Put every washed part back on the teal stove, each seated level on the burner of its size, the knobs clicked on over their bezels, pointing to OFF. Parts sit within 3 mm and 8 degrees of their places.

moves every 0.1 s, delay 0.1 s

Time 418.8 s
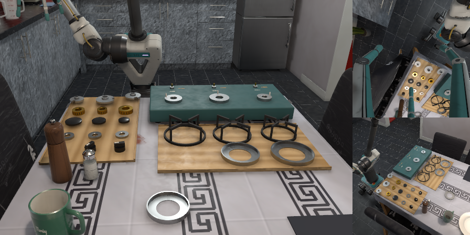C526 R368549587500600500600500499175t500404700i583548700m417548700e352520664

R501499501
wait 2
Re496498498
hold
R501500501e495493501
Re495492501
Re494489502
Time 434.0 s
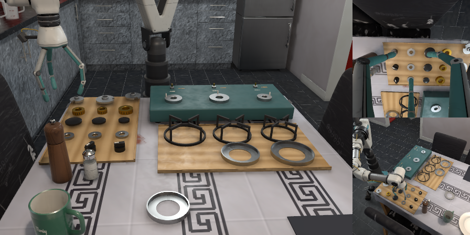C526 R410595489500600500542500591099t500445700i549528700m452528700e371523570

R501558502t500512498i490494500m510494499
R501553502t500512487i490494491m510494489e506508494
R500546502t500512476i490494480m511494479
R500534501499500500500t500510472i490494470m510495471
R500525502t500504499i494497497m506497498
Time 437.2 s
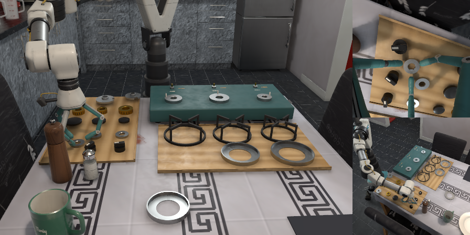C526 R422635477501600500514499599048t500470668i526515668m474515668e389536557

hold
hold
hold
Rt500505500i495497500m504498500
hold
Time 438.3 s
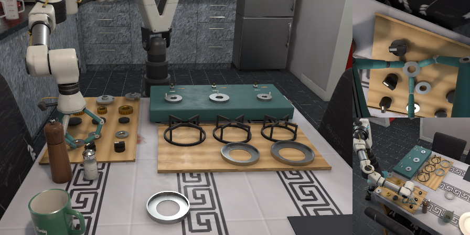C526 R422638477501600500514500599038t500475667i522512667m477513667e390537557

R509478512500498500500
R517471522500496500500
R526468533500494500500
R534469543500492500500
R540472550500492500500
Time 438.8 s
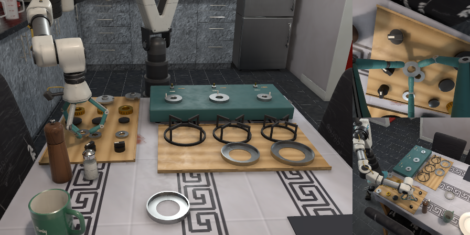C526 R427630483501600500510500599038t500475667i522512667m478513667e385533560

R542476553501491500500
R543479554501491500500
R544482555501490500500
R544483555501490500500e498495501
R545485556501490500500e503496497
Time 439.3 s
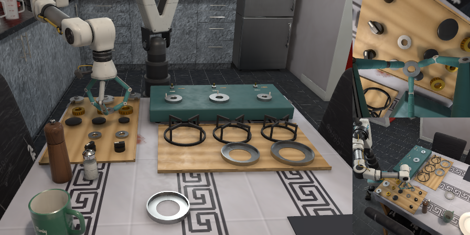C526 R444620505500600499497501600037t500475667i522512667m478513667e379530564

R545487556501491500500
R545488556501491500500
R544490556501491500500
R545490556501490500500
R545492556501490500500
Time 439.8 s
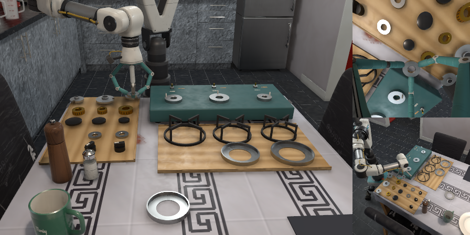C526 R463615529500600500483500599037t500475667i522512667m478513667e382529562

R545493557501490500500e527504483
R545495557501490500500e532504481
R545497557500490500500
R543501554500491500500
R539504549500492500500
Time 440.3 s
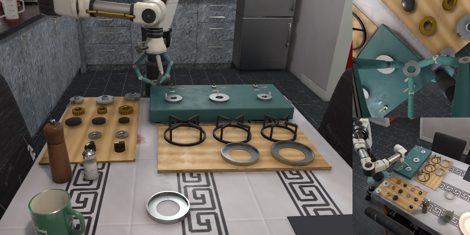C526 R483613553500600500468500595037t500475667i522512667m478513667e395531553

R532507541501493500500
R523510530501495500500
R514510519501497499500
hold
hold
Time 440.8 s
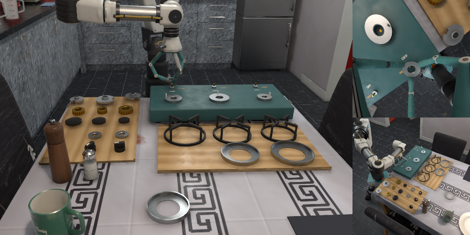C526 R495617569500600500460499591037t500475667i522512667m478513667e410536548

hold
hold
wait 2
R500500501
hold
Rm506498497
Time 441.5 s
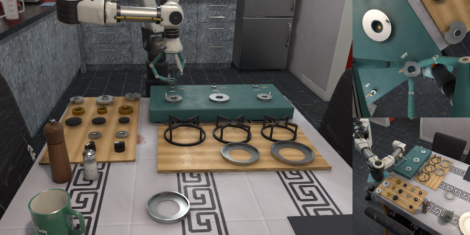C526 R496617569500600501459499591037t500475667i522512667m478513667e410536548

hold
hold
R501502501
R501505501
R501510501
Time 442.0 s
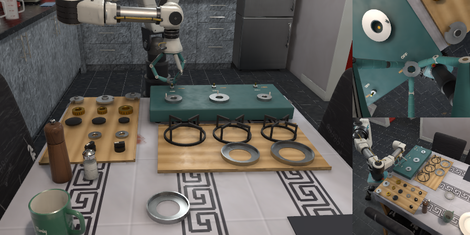C526 R496618569500600501459499591038t500475667i522512667m478513667e410537548

R501512501499500500500
R501514502
R500513502
R500511502e499501501
R500507501
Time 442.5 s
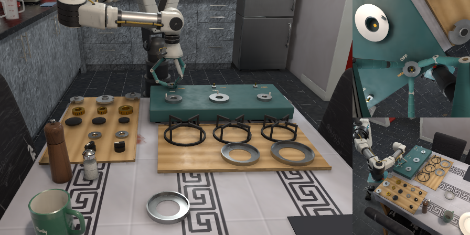C526 R496623569500600500459500591038t500475667i522512667m478513667e411539548

hold
hold
hold
R500500501t500503499i495498498m504498499
Rt500501500i498499500m501499500
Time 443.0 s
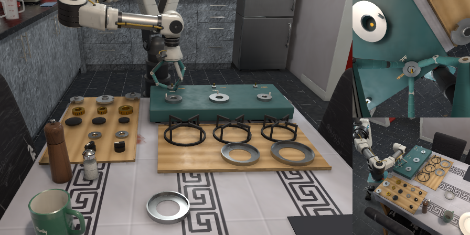C526 R496625569500600500459500591038t500475667i522512667m478513667e411539548

Rt500499500i501500500m499500500
R500498502t500498500i501501500m499501500
R500489502t500498500i502501500m499501500
R499479500t500497500i502501500m498501500
R493470493500499500500i503501500m498502501
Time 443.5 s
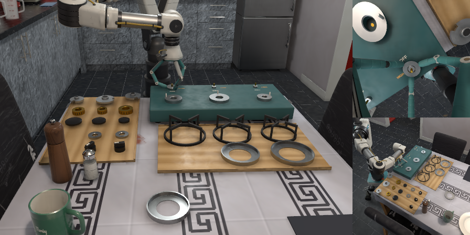C526 R496624569500600500459500591042t500473667i524513667m476514668e411539548

R485468482t500498500i503501500m498501500
R473473467500497501500t500498501i502501500
R462481454500496501500
R455490445500496500500
R451497442500496500500
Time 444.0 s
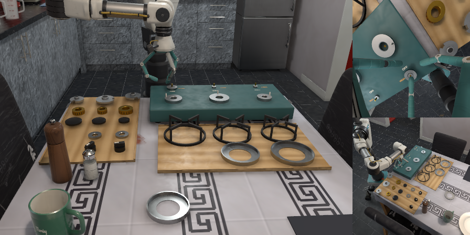C526 R486613557500600500456500590048t500470668i527515668m474515668e400533551

R450502440500495500500
R450505440499495500500
R451508439499495500500
R450510440499495501500e478494515
R451512440499495501500
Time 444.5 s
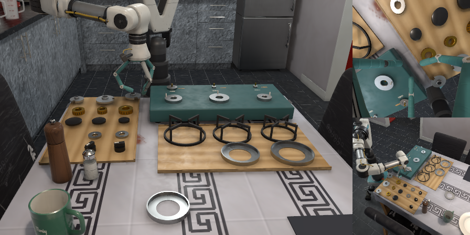C526 R465615530500600501450500586048t500470668i527515668m474515668e383530560

R451513441499496500500
R451515441499496500500
R451518442499496500500
R454520445499496500500
R459521451498496501500
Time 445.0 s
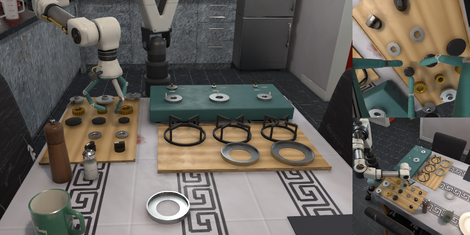C526 R444622504500600501444499583048t500470668i527515668m474515668e380529563

R469520462498497501500
R478517475498497500500
R488511487
hold
hold
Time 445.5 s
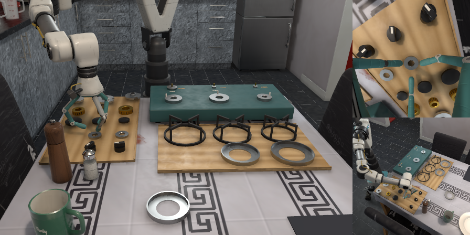C526 R432630490500600500441500581048t500470668i527515668m474515668e383533561

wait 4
R501498501
hold
hold
R501505502
R501511502
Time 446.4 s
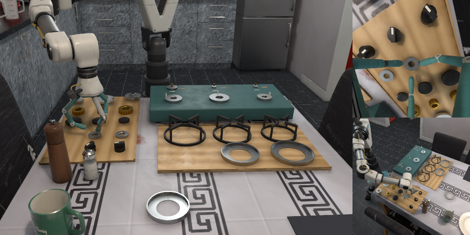C526 R433630490500600500441500581048t500470668i527515668m474515668e383533561

R501517502
R500517502
R500514502
R500510502
hold
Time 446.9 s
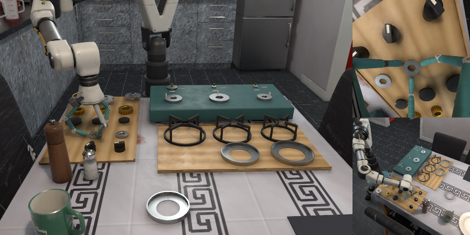C526 R433637490500600500441500581048t500470668i527515668m474515668e384535561

hold
hold
Rt500502500i497499500m502498500
Rt500505500i495498500m504497500
Rm504497500
Rt500505500i496498500m505498500
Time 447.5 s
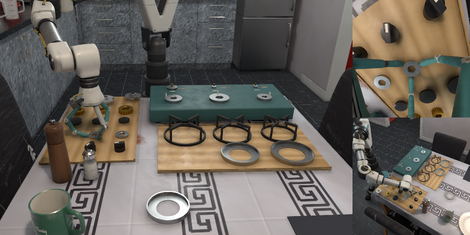C526 R433638490500600500441501581043t500472667i524514668m476514668e384535561

Rt500501500i499499499m501500499
Rt500502499i496498498m504498498
R501498501t500504498i493496497m506496497
R504491503
R509483505i494497497
